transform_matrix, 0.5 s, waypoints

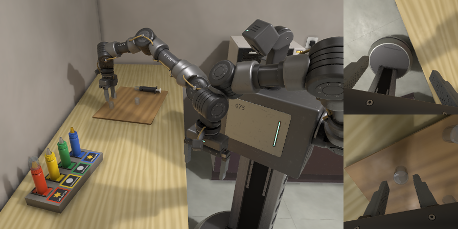R 71 -850 77, 0 0 -100, -97 -25 0, 44. L 384 -46 214, 0 0 -100, 0 -100 0, 110. Base. Camera 938 256 742, -69 -53 -49, -62 79 1
right matrix: 0.255 -0.967 0.000 0.071 -0.967 -0.255 0.005 -0.850 -0.005 -0.001 -1.000 0.077; gripper: 0.044
left matrix: 1.000 0.000 0.000 0.384 0.000 -1.000 0.000 -0.046 0.000 0.000 -1.000 0.214; gripper: 0.110
base: 0.000 0.000 0.000

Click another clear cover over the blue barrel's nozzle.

right matrix: 0.255 -0.967 -0.003 0.070 -0.967 -0.255 0.002 -0.849 -0.003 0.002 -1.000 0.034
left matrix: 1.000 0.000 0.000 0.384 0.000 -1.000 0.000 -0.045 0.000 0.000 -1.000 0.213
